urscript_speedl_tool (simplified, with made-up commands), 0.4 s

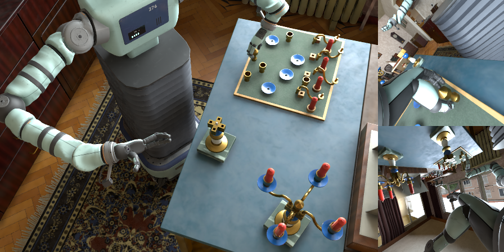R -144 884 421, 82 -36 -44, 55 32 78, 81, tips 13 -31 89, 18 110 90, 3 110 91. L 206 1194 1038, 0 100 0, 65 0 76, 40, tips 13 -13 105, 20 -66 105, 5 -66 105. Base. Camera 1258, -5 87 50, 100 6 0

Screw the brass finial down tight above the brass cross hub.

right: speedl(in_tool([0.275, 0.092, 0.062, 0.76, 1.56, 3.42]), a=5)
right: rq_move(0)
right: set_thumb([0.000, 0.000, 0.000])
right: set_index([0.000, 0.000, 0.000])
right: set_middle([0.000, 0.000, 0.000])
left: speedl(in_tool([0.000, 0.000, 0.000, 0.00, 0.00, 0.00]), a=5)
left: rq_move(127)
left: set_thumb([0.000, 0.000, 0.000])
left: set_index([0.000, 0.000, 0.000])
left: set_middle([0.000, 0.000, 0.000])
set_base([0.000, 0.000, 0.000])
